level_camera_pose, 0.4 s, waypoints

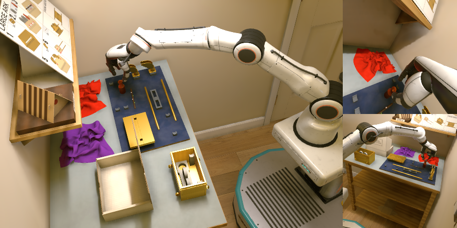R -308 1017 1129, -11 99 2, -79 -10 60, 25, tips 21 34 176, 21 99 178, 9 61 105, -14 57 93, -30 55 84. Camera 1136, -5 76 65, 100 6 0
R423754532489599502421490560025t500500500i500500500m500500500r500500500l500500500

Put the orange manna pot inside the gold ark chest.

R423762532489599503422489561025i500499500r500501499
